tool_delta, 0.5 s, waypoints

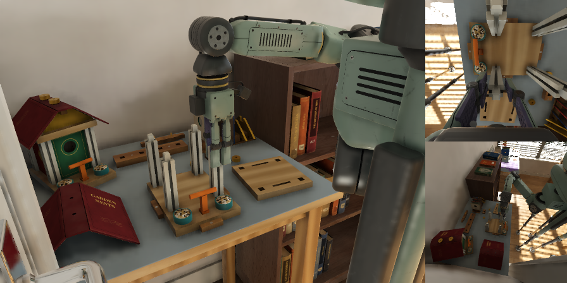R -6 310 620, 0 100 0, -46 0 89, 35. Base. Camera 432, -2 41 91, 100 4 0

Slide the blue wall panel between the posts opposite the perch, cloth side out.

R500500442 B500500500
